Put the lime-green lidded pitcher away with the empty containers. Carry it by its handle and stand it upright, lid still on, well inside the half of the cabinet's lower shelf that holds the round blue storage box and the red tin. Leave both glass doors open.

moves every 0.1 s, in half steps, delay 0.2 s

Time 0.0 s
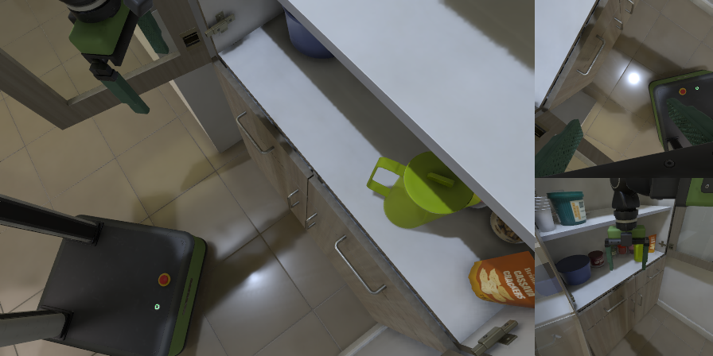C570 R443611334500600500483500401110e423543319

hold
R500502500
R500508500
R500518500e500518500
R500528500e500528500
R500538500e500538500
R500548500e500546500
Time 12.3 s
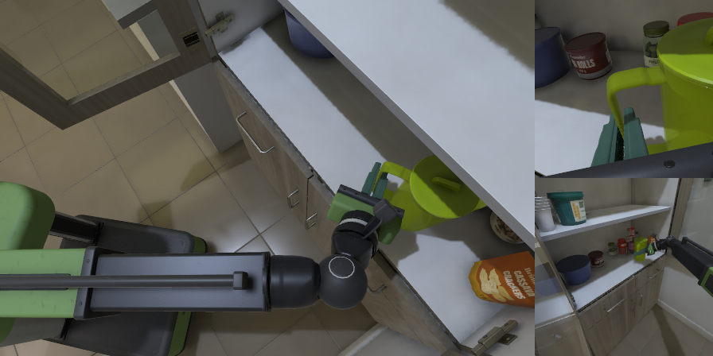C570 R544651305540547579590498456004e493620252

R493436482525500487500
R494448487519500489500
hold
hold
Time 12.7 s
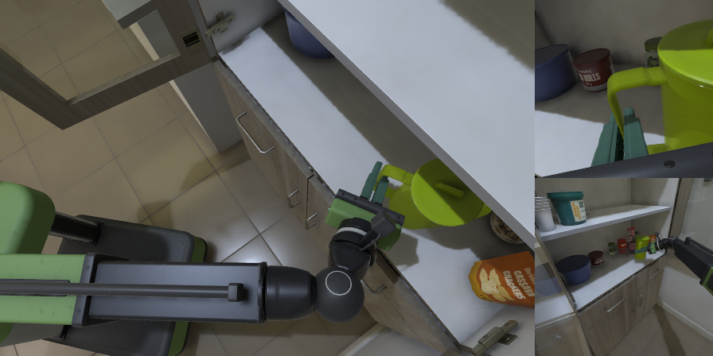C570 R543644304541537584590500456004e491620248

hold
hold
hold
R485498523
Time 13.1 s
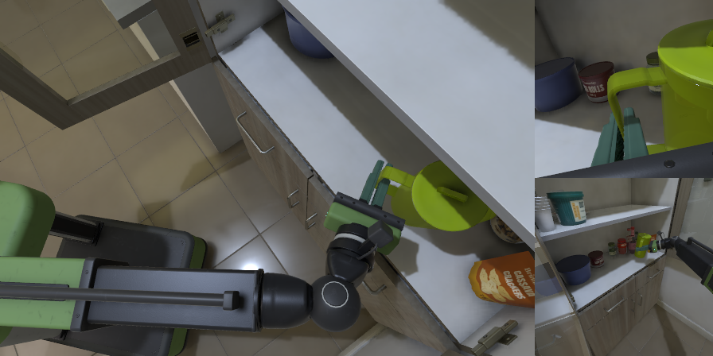C570 R543640303542531585590500456004e490620246

R469498550499498498500
R452498579
R440500600499496498500
R433500611500494500500
R429500617500494500500
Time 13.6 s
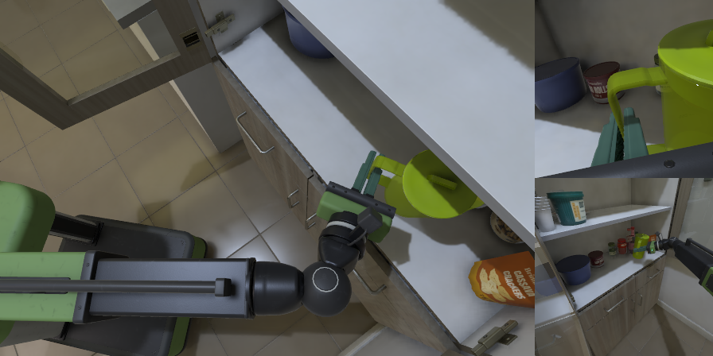C570 R539640309541531586590500456004e486620252

R427498618500494500500
R427498618499494498500
R427498618499494498500
R427500618499494498500
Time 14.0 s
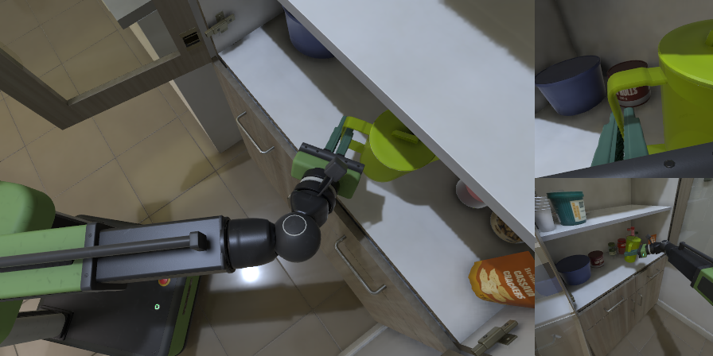C570 R527640329539531587591500459004e476620268

R425500620500494500500
R427500618500494500500
R432504615497494500500
R436510608496494501500
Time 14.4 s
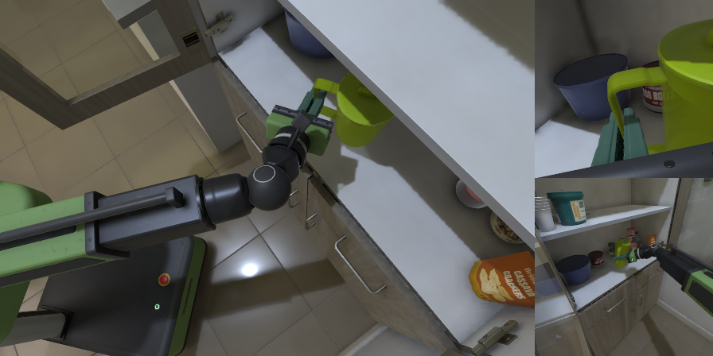C570 R515641349536531588592500462004e467620284

R449524595490496503500
R466538578484496506500
R482546554480498507500
R495544535480498507500
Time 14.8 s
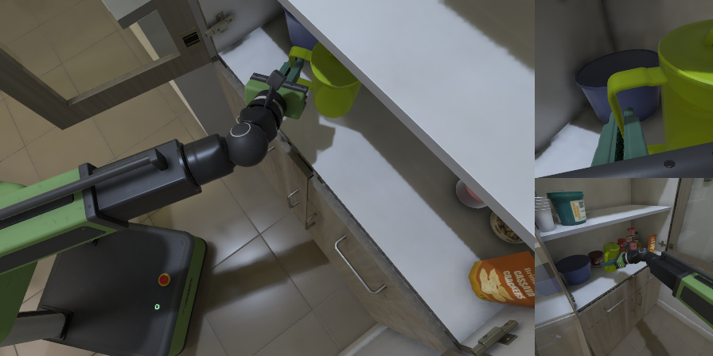C570 R505642367534534588593500464004e459620299

R500536518483500504500
R502526512487500503500
R501516504
hold
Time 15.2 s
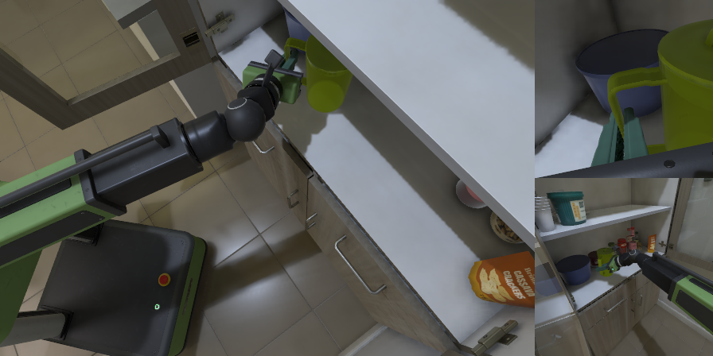C570 R503649375531544584594500465004e459620308

hold
hold
R503502500501500504529
hold
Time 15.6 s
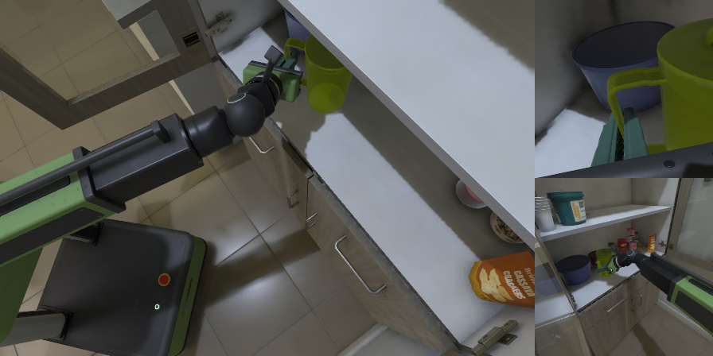C570 R503651376531547583594498465004e459620310

hold
R500500500
hold
hold
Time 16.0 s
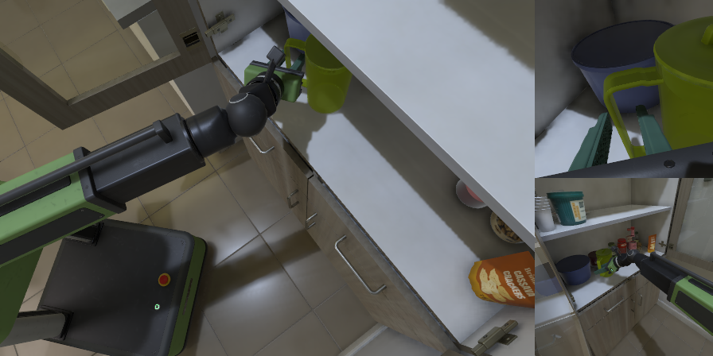C570 R503651376531547583594500465033e460620310

R499500496
R491500476
R481500453
R471500422
R464500397
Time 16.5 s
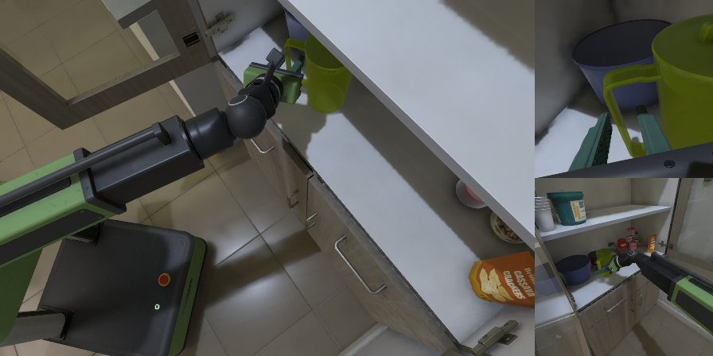C570 R502651374530547583594500465033e460620309

R458500381
R454500377500500500540
R455500384500500500540
R462500399500500500540
